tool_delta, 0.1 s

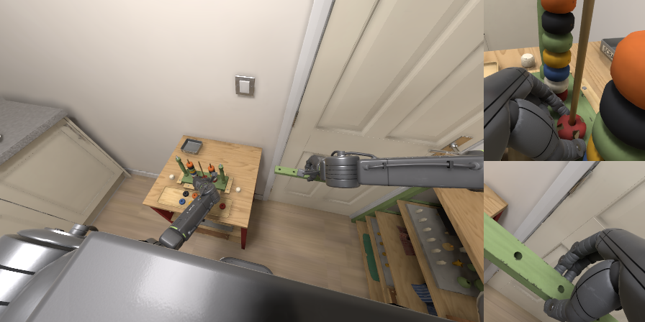R 234 484 291, 0 100 0, 22 0 97, 23, tips 12 21 104, 21 57 105, 6 57 105, -8 36 47, -18 35 43. L -197 740 423, 15 73 67, 98 0 -21, 16, tips 13 -19 104, 13 -60 106, 6 -36 62, -8 -34 56, -18 -33 50. Base. Head 12 54. Camera 1581, 0 81 59, 100 0 0

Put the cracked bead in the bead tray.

R500500500500500500485t502515496i499493498m500493497r500500500l500500500 L500500500500500500484t500494498i501510498m500500498r500500498l500500498 B500500500
